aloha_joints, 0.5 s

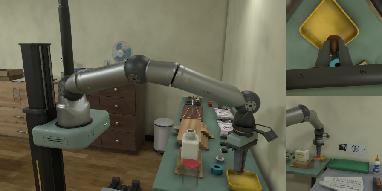R joints 23 70 37 50 -37 70 -134, 734 -109 67, 0 0 -100, -64 -77 0, 14. Torso joints 513. Camera 577 -810 466, -24 94 -23, 97 25 0
[0.408, 1.217, 0.653, 0.869, -0.648, 1.219, -2.337, 0.13, 0.513]

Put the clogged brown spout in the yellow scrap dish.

[0.407, 1.237, 0.645, 0.871, -0.652, 1.195, -2.336, 0.00, 0.513]
